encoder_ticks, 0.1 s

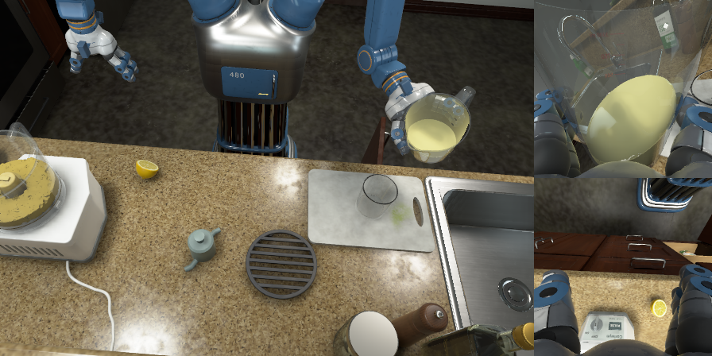R joints 37 14 18 116 -32 48 -88, 380 -350 632, 0 0 -100, 0 100 0, 115, tips 0 -72 116, 15 70 117, -15 70 117. L joints -3 35 -35 127 6 -64 60, 529 431 660, 84 50 -20, 36 -80 -49, 102, tips 0 63 116, 15 -62 118, -16 -60 118. Torso joints 274. Camera 1063 86 1238, -55 0 -84, -7 100 4
2465,2210,2253,3367,1684,2596,1044,115,0,-72,116,15,70,117,-15,70,117,2011,2451,1650,3491,2118,1316,2730,102,0,63,116,15,-62,118,-16,-60,118,274

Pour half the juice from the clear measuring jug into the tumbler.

2465,2210,2253,3367,1684,2595,1044,115,0,-72,116,15,70,117,-15,70,117,2010,2469,1643,3485,2117,1316,2708,87,0,41,118,17,-44,120,-14,-41,119,274
